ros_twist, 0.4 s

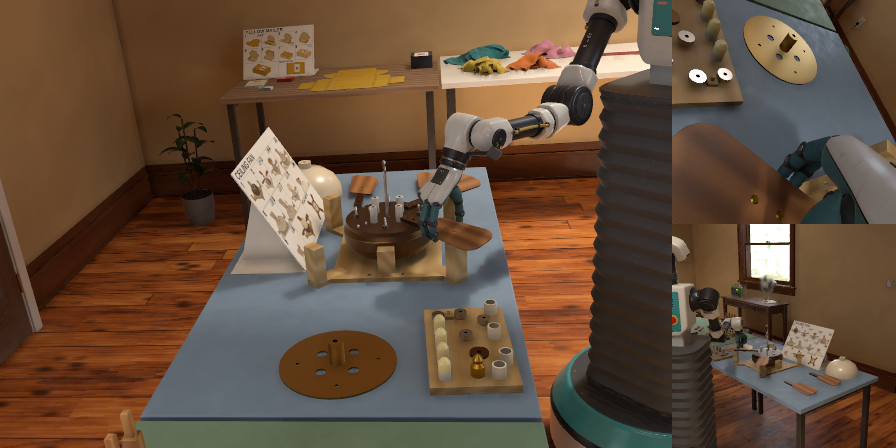R 624 -189 886, -12 -2 -99, 99 -1 -12, 70, tips 15 4 124, 24 89 125, 6 88 125, -10 43 56, -22 42 51. Base. Camera 1677 866 1524, -54 -75 -38, -79 61 -9

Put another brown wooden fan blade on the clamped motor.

twist: {linear: {x: 0.000, y: 0.000, z: -0.014}, angular: {x: 0.00, y: 0.00, z: 0.00}}
gripper: {position: 0.055}
thumb: {thumb_x: 0.000, thumb_y: 0.000, thumb_z: 0.000}
index: {index_x: 0.000, index_y: 0.000, index_z: 0.000}
middle: {middle_x: 0.000, middle_y: 0.000, middle_z: 0.000}
ring: {ring_x: 0.000, ring_y: 0.000, ring_z: 0.000}
little: {little_x: 0.000, little_y: 0.000, little_z: 0.000}
cmd_vel: {linear: {x: 0.000, y: 0.000}, angular: {z: 0.000}}
